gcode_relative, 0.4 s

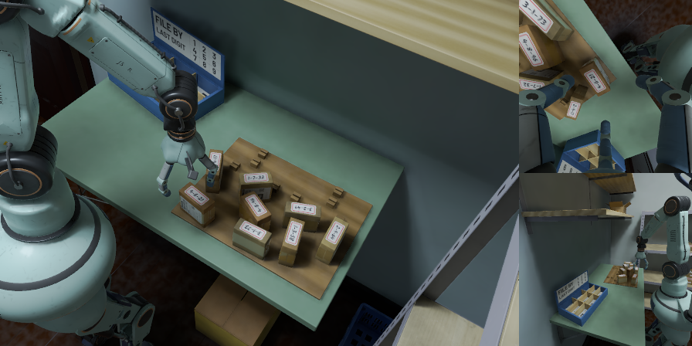R 210 -228 195, 1 0 -100, -35 93 0, 100, tips 0 -58 147, 50 29 147, -50 29 148. Base. Camera -302 -671 1047, 57 28 -78, 53 -85 8

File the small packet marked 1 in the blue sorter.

G91 G1 X-0.9 Y0.1 Z-17.2 A0.0 B0.0 C0.0 S120.1
